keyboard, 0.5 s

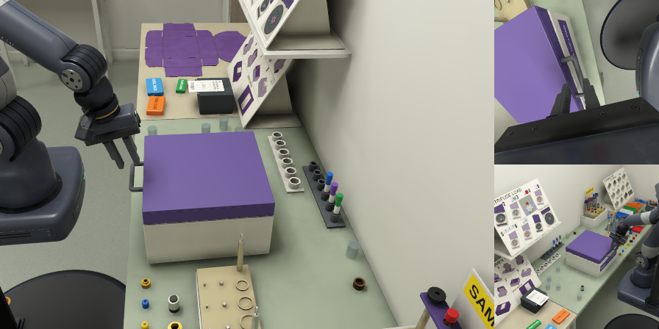R -222 600 774, 26 97 5, -96 26 -13, 24. Base. Camera 792, 3 61 79, 100 -6 0

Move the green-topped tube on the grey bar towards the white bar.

> d119 r13 s7 i6 e9 j4 z4
